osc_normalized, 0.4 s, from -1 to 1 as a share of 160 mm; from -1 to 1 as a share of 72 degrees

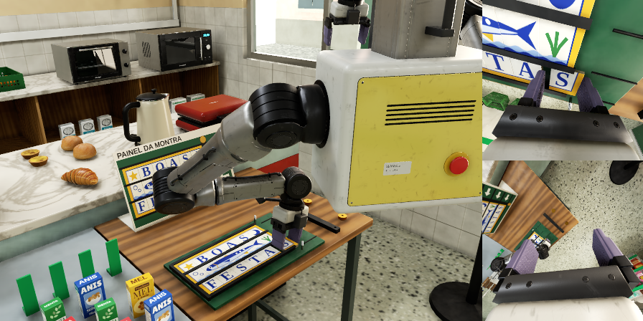R 507 -60 544, 21 0 -98, 0 -100 0, 94. L 253 161 32, -10 15 -98, 56 -81 -18, 57. Base. Camera -724 388 697, 92 -10 -39, -12 -99 -2

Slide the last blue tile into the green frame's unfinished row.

[0.000, 0.000, 0.000, 0.000, 0.000, 0.000, -1.00, -0.049, 0.070, -0.005, 0.000, 0.000, 0.000, -0.20, 0.000, 0.000, 0.000]
